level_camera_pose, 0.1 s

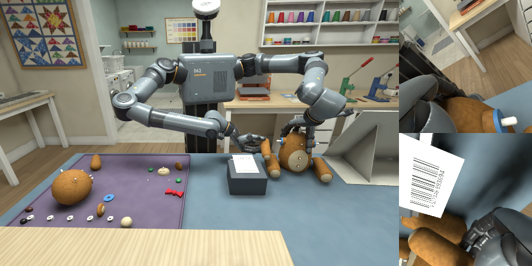R 248 371 698, 97 -8 -24, 15 95 27, 32, tips 17 21 123, 26 70 125, 6 69 124, -14 43 56. L 384 358 672, 3 100 2, 21 1 -98, 95, tips 13 10 122, 28 -100 125, 6 -104 124, -17 -98 121. Base. Camera 469, -1 42 91, 100 2 0
R562593424597492476515595527032t500500500i500500500m500500500r500500500 L596590418503600502521501402095t500500500i500500500m500500500r500500500 B500500500

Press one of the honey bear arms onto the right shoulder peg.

R562593424597492476515595528017t507546479i498475491m500477489 L596592418504600502521501402080t505442498i498531501m500519500r500506501
